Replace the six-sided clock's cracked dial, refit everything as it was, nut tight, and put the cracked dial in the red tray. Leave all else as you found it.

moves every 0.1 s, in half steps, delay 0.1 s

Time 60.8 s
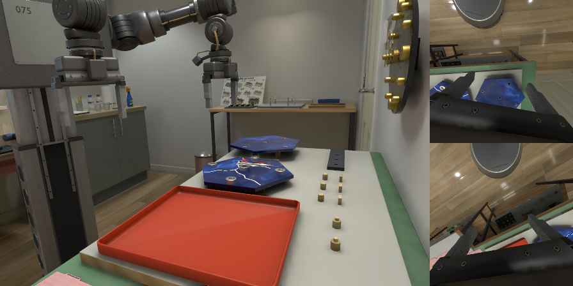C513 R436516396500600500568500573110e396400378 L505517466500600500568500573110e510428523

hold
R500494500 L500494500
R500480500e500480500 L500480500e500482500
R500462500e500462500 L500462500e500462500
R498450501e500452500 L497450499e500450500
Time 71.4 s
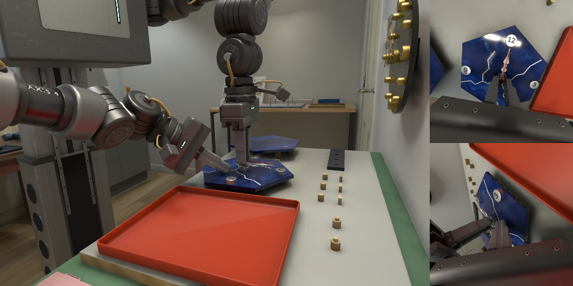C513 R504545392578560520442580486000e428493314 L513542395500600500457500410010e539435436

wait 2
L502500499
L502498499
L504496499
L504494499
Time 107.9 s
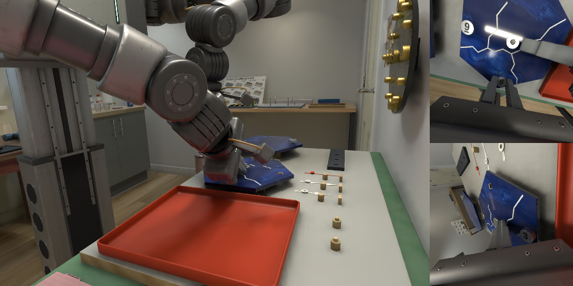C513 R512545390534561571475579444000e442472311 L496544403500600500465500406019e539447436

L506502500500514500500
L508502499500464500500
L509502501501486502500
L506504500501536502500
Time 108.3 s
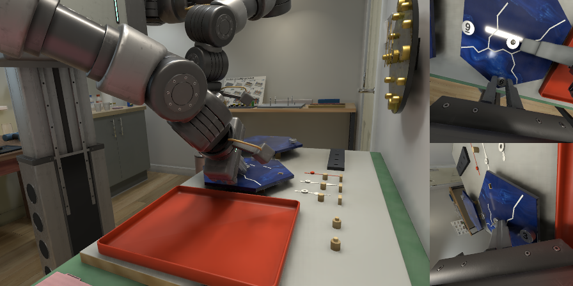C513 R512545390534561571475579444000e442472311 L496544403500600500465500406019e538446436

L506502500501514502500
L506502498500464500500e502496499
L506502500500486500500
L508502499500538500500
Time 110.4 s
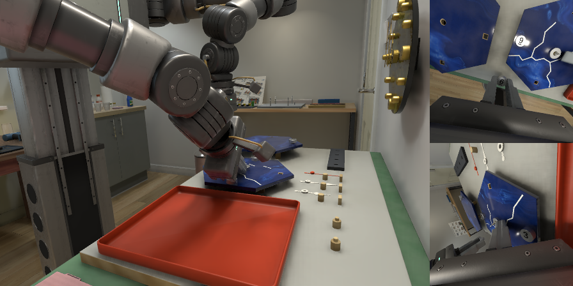C513 R512545389533564570473577443000e442471310 L505539428502600500465501406019e547441455

R473446446496508512510 L529500606503488497500
R470458438492524530508 L529502602501490497500
R472476438487540547512e497440478 L528502592501492497500e502500614
R476490443486550556500e509444490 L523502571501494497500e496494586
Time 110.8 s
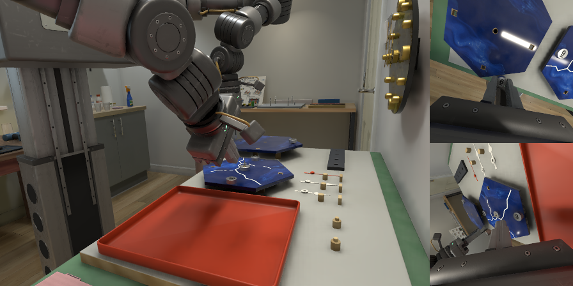C513 R506536379531571564456570444005e438462303 L511539448503600502472502404019e550442479

R477494447484556557509 L516500545501496497500
R475496447481560555500 L507500521
R475496447478562552506 L502498506
R476496449478564546500
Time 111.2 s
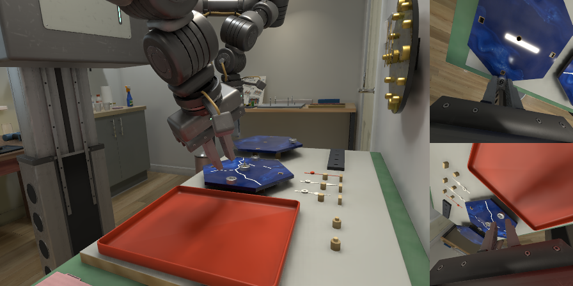C513 R501534368522587545416540463024e440452302 L514539456505600502474503403019e549441492

R476494449475568543505 L500500500500498500500
R478494448473568537500 L500502500
R478492448471568533505e536464530
R478494450472566529500
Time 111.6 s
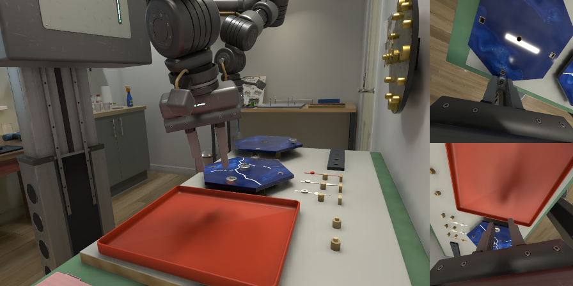C513 R497533358511597522401511503034e445446305 L514539456505600502475503403019e549441492

R478494455472562523500
R482496466478548516500e526472525
R490496478484532510500e521468522
R496496489491514505500e515476512
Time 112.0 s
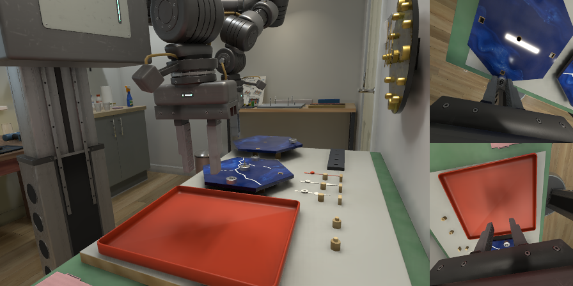C513 R493532350501600503408500539034e450440310 L514539456505600502475503403019e549441492

R499498496496506501503
hold
R498502501
hold
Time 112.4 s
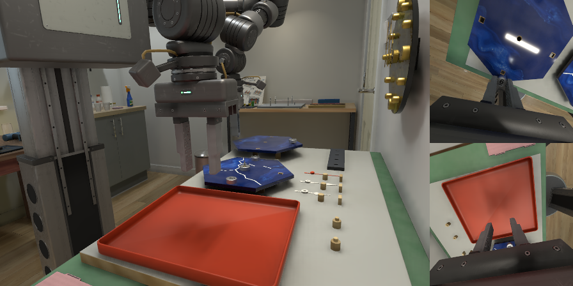C513 R492531349500600500410500544037e452437312 L514539456505600502475503403019e550441492

hold
hold
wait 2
L496498501
hold
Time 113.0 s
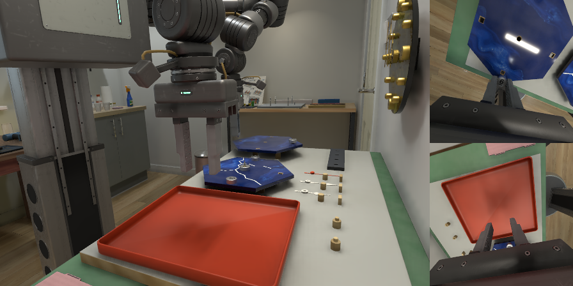C513 R492531349500600500410500543037e451437312 L514539456505600502475503403019e550441492

hold
hold
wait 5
L506502498
L514506497500502500500
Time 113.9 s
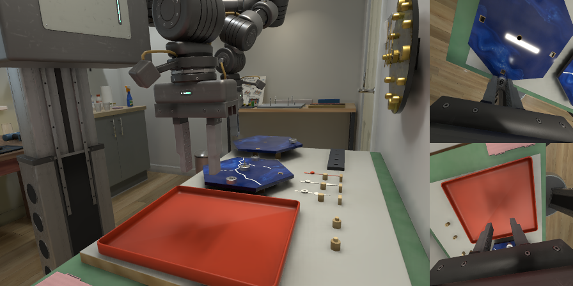C513 R492531349500600500410500543037e451437312 L514539456505600502475503403019e550441492

L518506496
L516506497
L510506499
L503510501
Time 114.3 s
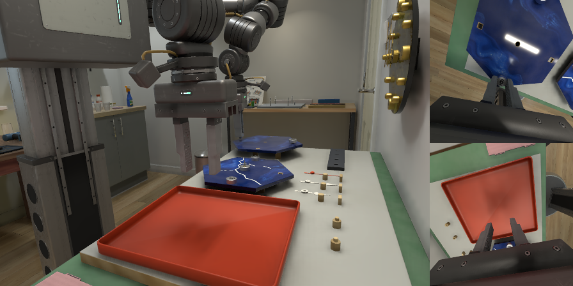C513 R492531349500600500410500543037e451437312 L517540456505600502474503403019e549441494

L500510500
L500510500
hold
L500502500500500500517
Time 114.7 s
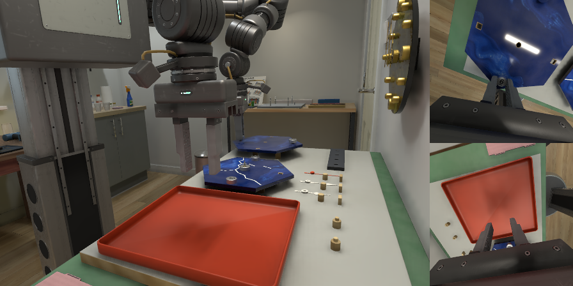C513 R492531349500600500410500543037e451437312 L517542456505600502474503403019e549443494

hold
hold
hold
hold
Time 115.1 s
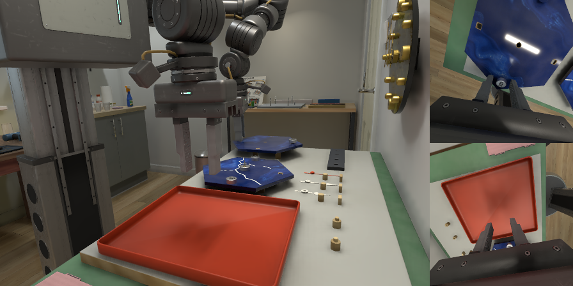C513 R492531349500600500410500543037e451437312 L517542456505600502474503403036e549443494

hold
L497500499497506497500
L497500499495512491497
L498502501493518486500
L498504501492522484500
L496504501493522486500
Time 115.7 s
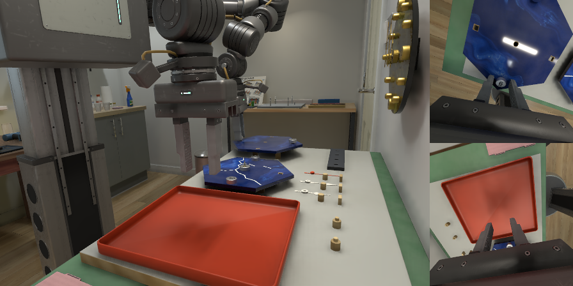C513 R492531349500600500410500543037e451437312 L517542456510600499468502405033e549444494

L498502501494516489500
L500500500495508493500
hold
hold
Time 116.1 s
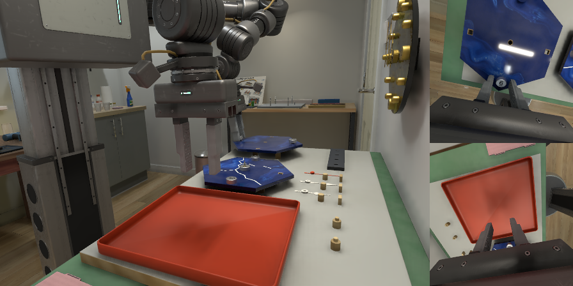C513 R492531349500600500410500543037e451437312 L517543456517598493457501410033e549447495

hold
L498500501502500499467
hold
L499500498500500500500
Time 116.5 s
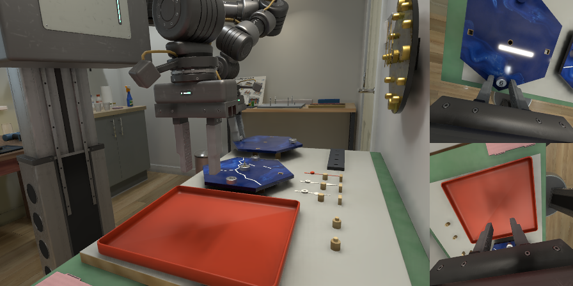C513 R492531349500600500410500543037e451437312 L517543456518598493457501410026e549447494

hold
L500500500
hold
L501500502502500506500
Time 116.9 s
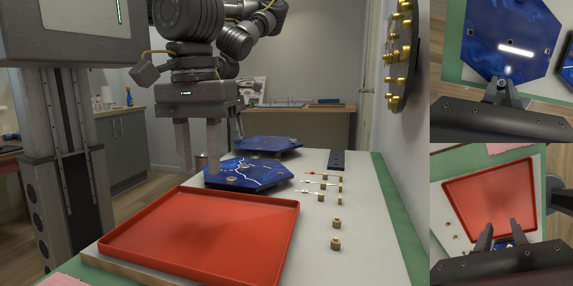C513 R492531349500600500410500543037e451437312 L517543456518598493457501410019e549447494

L500500500505500513500
L500500500510500522500
L500500500512500530500e500476519
L500500500512500534500
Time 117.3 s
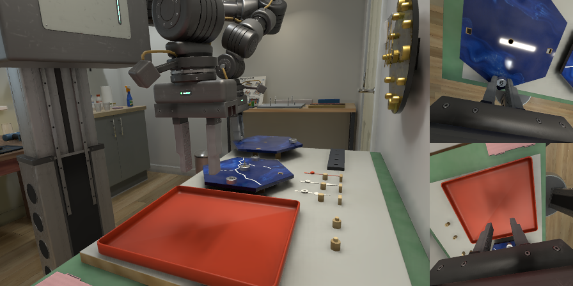C513 R492531349500600500410500543037e451437312 L517543456507600497457501410019e549446497

L502498499513500536500
L502500499511500532500
L504498499510500528500
L502498499507500519500
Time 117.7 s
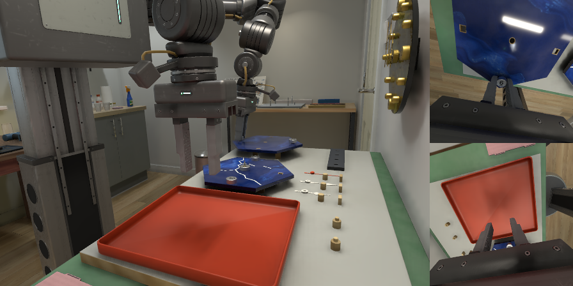C513 R492531349500600500410500543037e452437312 L517542456484599506457498410019e548442499

hold
hold
L498500501
hold
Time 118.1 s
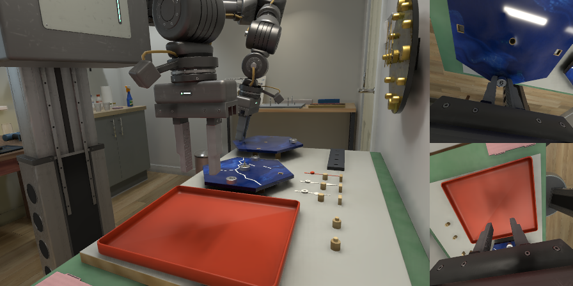C513 R492531349500600500410500543037e452437312 L517542456478597508457498410019e548442499

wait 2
L500502500
hold
L500504500
hold
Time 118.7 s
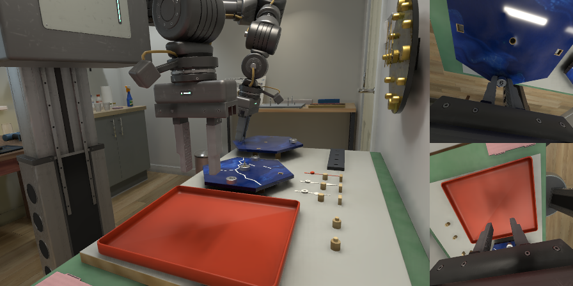C513 R492531349500600500410500543037e452437312 L517542456478597508457498410019e548442499

hold
L500502500
hold
hold
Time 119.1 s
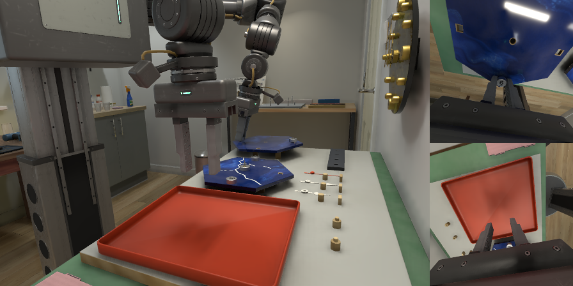C513 R492531349500600500410500543037e452437312 L517543456478597508457498410019e548442499

hold
L500500500
L500498500501500502517
hold
hold
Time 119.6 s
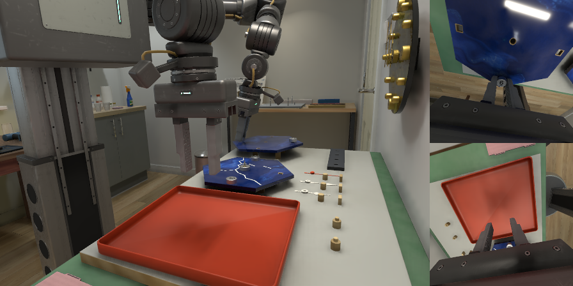C513 R492531349500600500410500543037e452437312 L517543456477597508457498410022e548443499

hold
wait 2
L499486498499504498500
L499472492497510499500
L498472475492532501500
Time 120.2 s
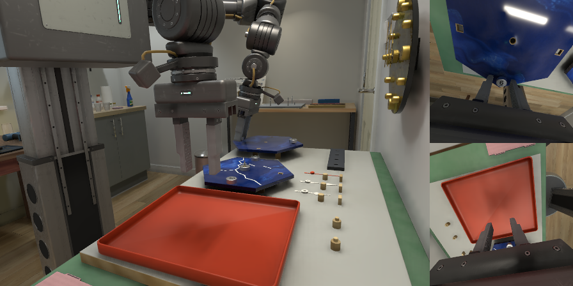C513 R492531349500600500410500543037e452437312 L517542456478597508457498410036e548442499

L496484457487556500500
L497494444483572500500e510492439
L498498439483578500500e509492433
L498500439483580500500e507494434
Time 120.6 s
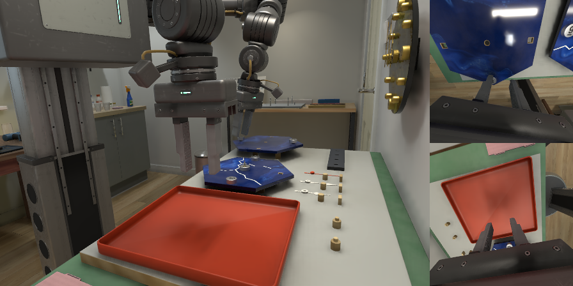C513 R492531349500600500410500543037e452437312 L517538448481598507430491429036e550439492

L499500441483580500500e502496438
L499500441485580499500
L497500442484580497500
L496500440484580497500
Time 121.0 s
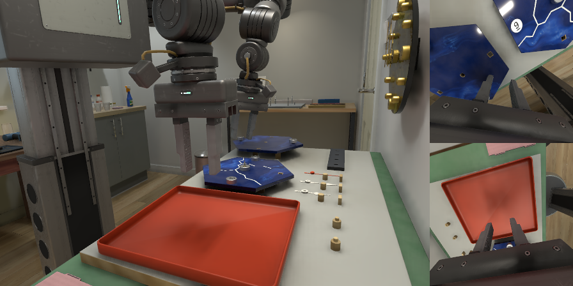C513 R492531349500600500410500543037e452437312 L516538436484599506403486478036e550438479

L498500439487580498497
L498500439489580498497
L496500440489582498500e490490436
L497500442488582496500e489484438
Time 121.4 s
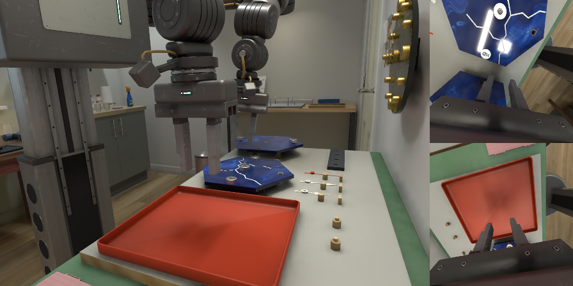C513 R492531349500600500410500543037e451437312 L516538424489599505407488534033e549438467

L499498441490582495500e488488441
L498498439492580494500e485490439
L496500440492580496500e484490442
L498500439492582496500
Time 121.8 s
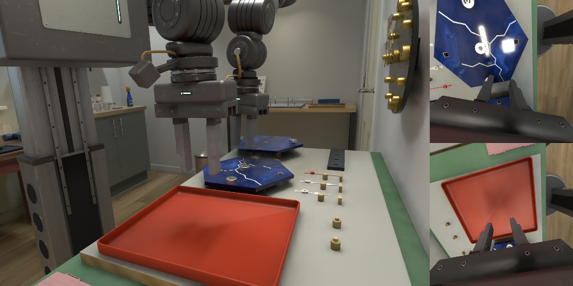C513 R492531349500600500410500543037e452437312 L515538413494600503439494579033e546436454

L499500441494582496500
L497502442496580495500
L495504444496576495500
L498520458496556495500
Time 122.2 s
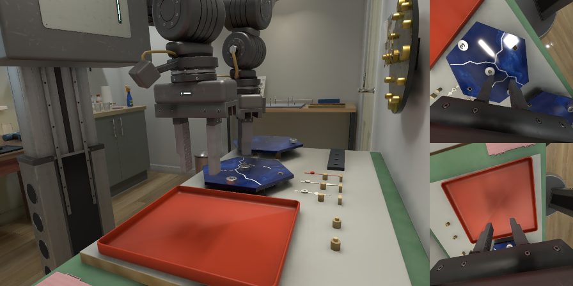C513 R492531349500600500410500543037e452437312 L514538401497600501491499600033e542434442

L500534477497534497500
L499538492499516498500
L499530498
L501518502
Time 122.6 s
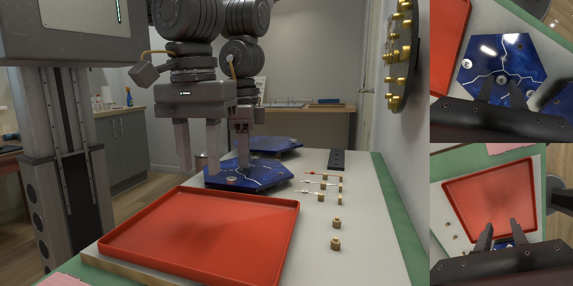C513 R492531349500600500410500543037e452437312 L514544395500600500520500598033e539437436

L501506502500498500467
L500500500
hold
hold
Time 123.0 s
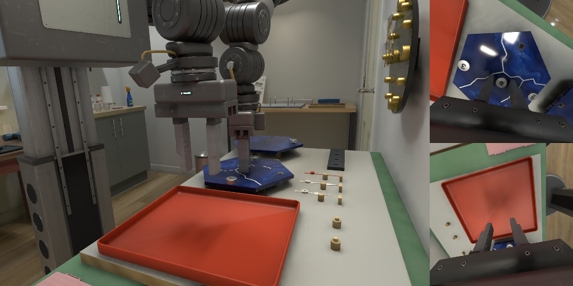C513 R492531349500600500410500543037e452437312 L514546395500600500519500598027e539439436

hold
hold
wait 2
L500500500500492500500
L500500500500484500500
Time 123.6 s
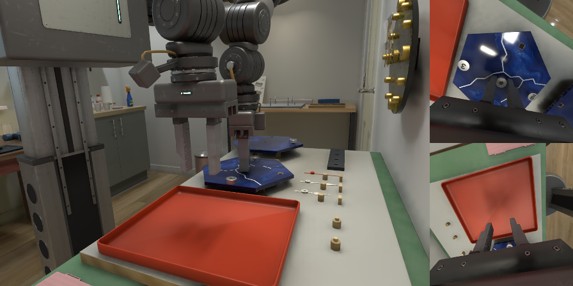C513 R492531349500600500410500543037e452437312 L514546395500600500519500598021e539439436

L500500500500480500500
L500500500500480500500
hold
hold
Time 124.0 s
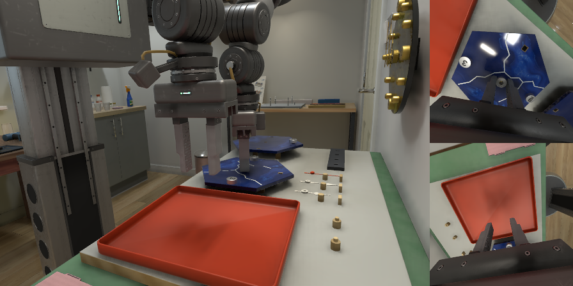C513 R492531349500600500410500543037e452437312 L514546395500600500507500600021e539439436

hold
L500500500500450500500
L500500500500402500500
L500500500500374500500e507522514
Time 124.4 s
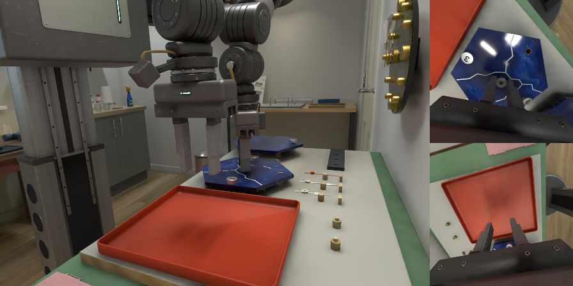C513 R492531349500600500410500543037e452437312 L514546395500600500486500599021e539440437

L500500500500374500500
L500500500500372500500
L500500500500372500500
L500500500500372500500
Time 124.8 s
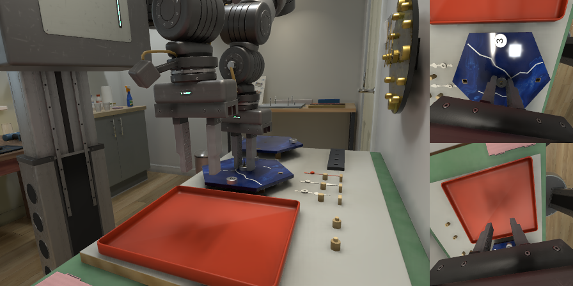C513 R492531349500600500410500543037e451438312 L514546395500600500415500553021e540445439

L500500500500372500500
L500500500500372500500
L500500500500372500500e499520509
L500500500500372500500e498500501
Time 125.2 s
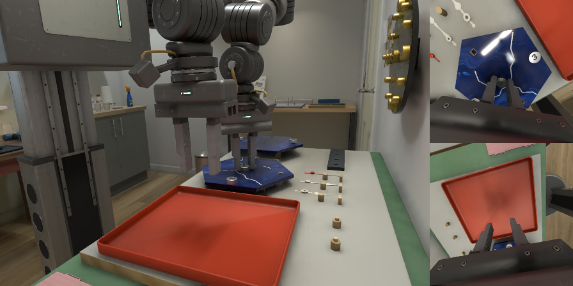C513 R492531349500600500410500543037e451438312 L514546395500600500405500469021e541451442

L500500500500372500500
L500500500500372500500e500502500
L500500500500374500500e499496496
L500500500500372500500
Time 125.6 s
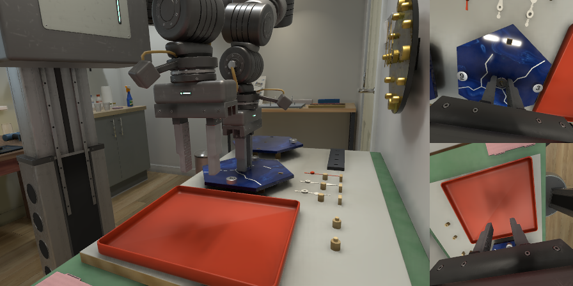C513 R492531349500600500410500543037e452437312 L514546395500600500463500407021e541452443

L500500500500372500500e501502502
L500500500501372502500e499498496
L500500500501372502500
L500500500500372500500e499500498
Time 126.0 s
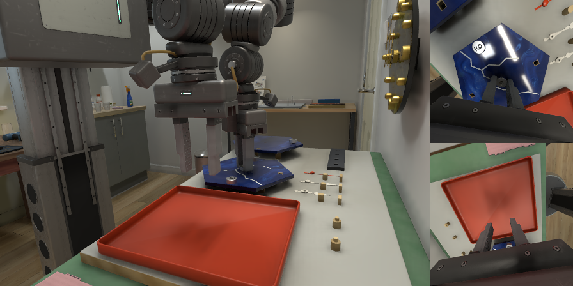C513 R492531349500600500410500543037e452437312 L514546395500600500548500412021e541451442

L500500500500374500500e499498496
L500500500500372500500e500500500
L500500500500372500500e499498498
L500500500500372500500
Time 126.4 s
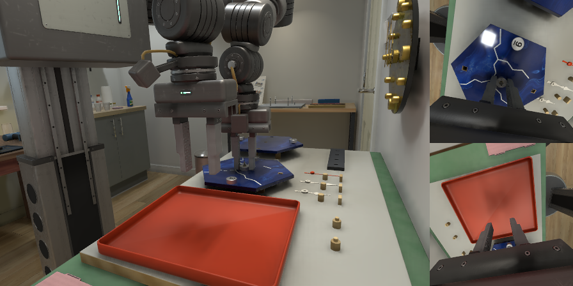C513 R492531349500600500410500543037e452437312 L514546395500600500598500481021e541452442

L500500500500380500510e503506508
L500500500498422501508
L500500500500466500500
hold
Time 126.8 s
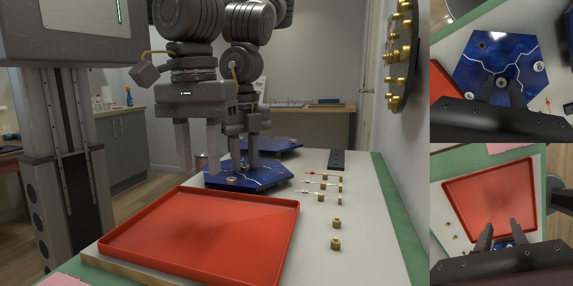C513 R492531349500600500410500543037e452437312 L514546395500600500589500546029e541453443

L500500500500508500500
L500500500500552500500
L500500500500598500500
L500498500500624500500e499476490
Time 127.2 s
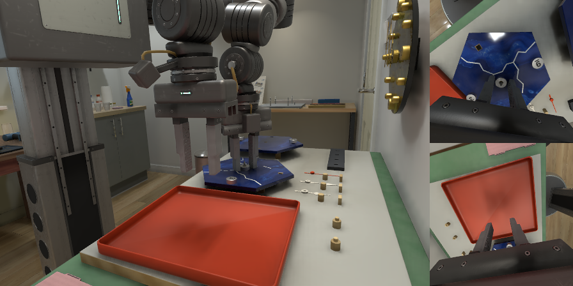C513 R492531349500600500410500543037e452437312 L514546395500600500596500527029e541452443

L500498500500630500500
L500498500500630500500
L498500501500630500500e498474488
L498500501500632500500
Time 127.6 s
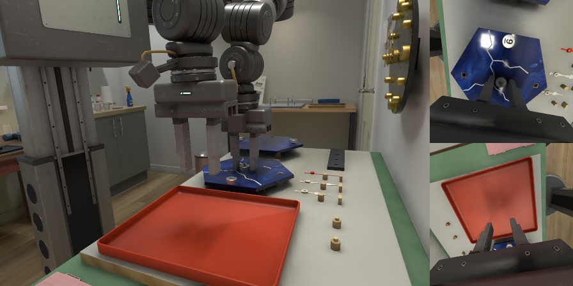C513 R492531349500600500410500543037e452437312 L514546395500600500582500442029e541448441

L500500500500630500500
L500500500500630500500e496474489
L500500500500632500500
L500498500500630500500e492468482
